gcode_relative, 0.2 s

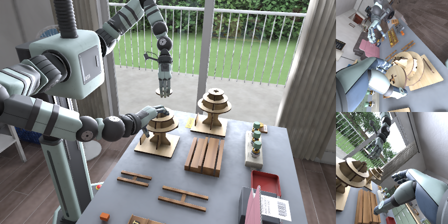R 457 -166 244, 26 57 -78, 34 70 63, 81, tips 12 -9 104, 18 88 104, 3 88 105, -10 88 102. L 407 93 242, 0 1 -100, -32 95 1, 67, tips 13 -1 105, 17 -80 106, 3 -82 105, -10 -78 102. Base. Camera 683 -836 710, -22 83 -51, 96 27 1

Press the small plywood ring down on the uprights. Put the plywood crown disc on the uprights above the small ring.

T1 G91 G1 X0.0 Y0.0 Z0.0 A0.0 B0.0 C0.0 S80.3
T2 G91 G1 X3.2 Y-41.7 Z-1.2 A-0.1 B0.1 C-2.2 S52.4
